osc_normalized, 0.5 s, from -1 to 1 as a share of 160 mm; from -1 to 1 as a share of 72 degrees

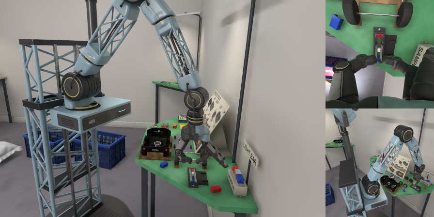R 620 78 74, 2 1 -100, 90 44 2, 14, tips 0 -20 158, 30 123 159, 0 17 160, -30 123 159. Camera 914 -709 545, -48 83 -28, 86 50 2

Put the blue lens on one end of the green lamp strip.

[0.000, 0.000, 0.000, 0.000, 0.000, 0.000, 0.31, 0.000, -0.185, 0.125, 0.000, 0.000, 0.000, 0.000, 0.193, 0.119, 0.000, 0.000, 0.000]
